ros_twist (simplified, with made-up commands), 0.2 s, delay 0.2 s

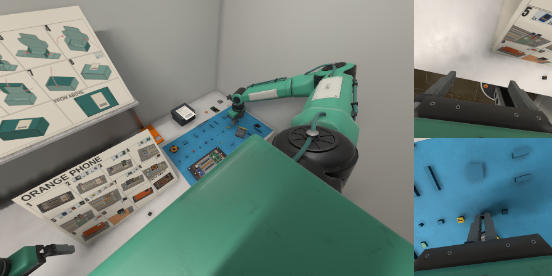R 451 -595 22, 0 0 -100, -3 -100 0, 8. L 365 332 154, 0 0 -100, 2 -100 0, 110. Base. Head -42 53. Camera 109 -50 689, 44 -40 -80, -67 -75 0

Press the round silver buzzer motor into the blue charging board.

right_twist: {linear: {x: -0.008, y: 0.021, z: 0.074}, angular: {x: 0.00, y: 0.00, z: 0.00}}
right_gripper: {position: 0.000}
left_twist: {linear: {x: 0.000, y: 0.000, z: 0.000}, angular: {x: 0.00, y: 0.00, z: 0.00}}
left_gripper: {position: 0.110}
cmd_vel: {linear: {x: 0.000, y: 0.000}, angular: {z: 0.00}}
head: {pan: 0.00, tilt: 0.00}
